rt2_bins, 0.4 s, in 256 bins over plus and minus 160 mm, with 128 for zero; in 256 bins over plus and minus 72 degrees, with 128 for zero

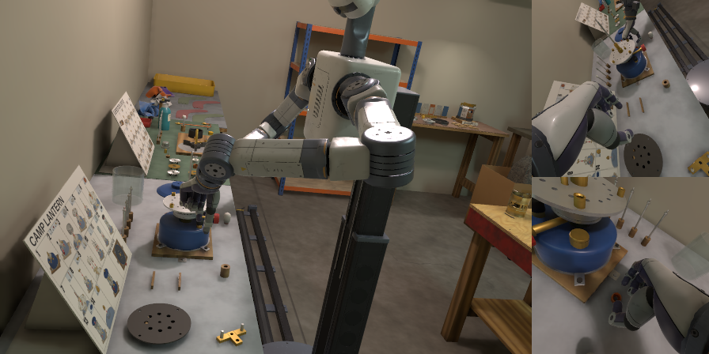R 429 -139 845, -5 25 -97, 98 21 0, 18, tips 17 24 106, 17 70 107, 6 44 74, -10 40 66, -21 39 59. L 445 346 1062, 0 0 -100, -25 97 0, 28, tips 15 -17 124, 15 -76 125, 6 -43 74, -10 -40 66, -22 -39 59. Base. Camera 513 1325 1538, -19 -92 -33, -98 14 15

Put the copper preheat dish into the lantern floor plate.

0 128 128 108 128 128 128 209 128 128 128 128 128 128 128 128 128 128 128 128 128 128 128 128 128 128 128 128 128 181 128 128 128 128 128 128 128 128 128 128 128 128 128 128 128 128 128 128
